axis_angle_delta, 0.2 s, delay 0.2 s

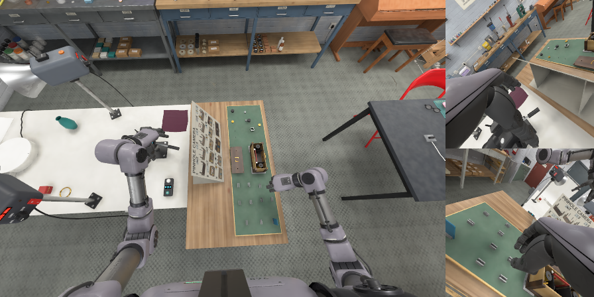R 288 -277 139, 0 6 -100, -7 100 6, 18, tips 15 30 125, 22 64 126, 5 63 126, -11 40 66, -27 38 59. L 481 270 319, 0 0 -100, -94 34 0, 96, tips 15 12 123, 26 -105 124, 5 -106 125, -16 -106 122, -40 -102 103. Base. Head -3 69. Camera 216 -3 939, 36 -2 -93, -5 -100 0

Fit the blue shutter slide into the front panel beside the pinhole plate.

right position: -9.6 -0.3 0.0; rotation: 0.03 0.10 0.99 0.5; gripper: 1.8; thumb: 0.0 0.0 0.0; index: 0.0 -0.1 0.0; middle: 0.0 -0.1 0.0; ring: 0.0 0.0 -0.1; little: 0.0 0.0 0.0
left position: 0.0 0.0 0.0; rotation: 0.90 -0.39 0.16 0.1
